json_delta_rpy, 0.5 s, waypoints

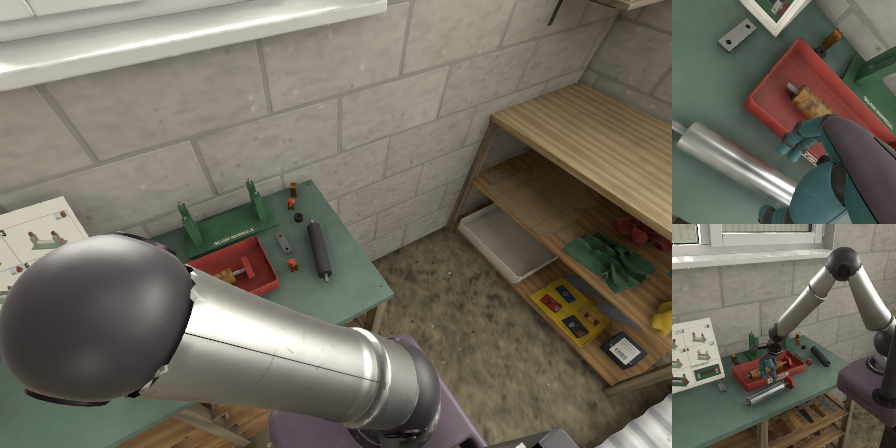R 382 312 99, -30 -6 -95, 95 4 -31, 56, tips 15 12 124, 24 82 126, 6 82 125, -10 40 66, -22 39 60. Base. Camera 8 120 803, 55 -30 -78, -47 -88 0

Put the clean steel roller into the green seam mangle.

{"arm": {"position": {"x": -4.1, "y": -2.7, "z": -72.6}, "rotation": {"roll": -0.1, "pitch": 0.2, "yaw": 0.5}, "thumb": {"thumb_x": -0.3, "thumb_y": -0.3, "thumb_z": 0.0}, "index": {"index_x": 0.0, "index_y": 0.6, "index_z": -0.1}, "middle": {"middle_x": 0.0, "middle_y": -0.2, "middle_z": 0.0}, "ring": {"ring_x": -0.1, "ring_y": -0.2, "ring_z": 0.2}, "little": {"little_x": 0.3, "little_y": 0.0, "little_z": 0.0}}}
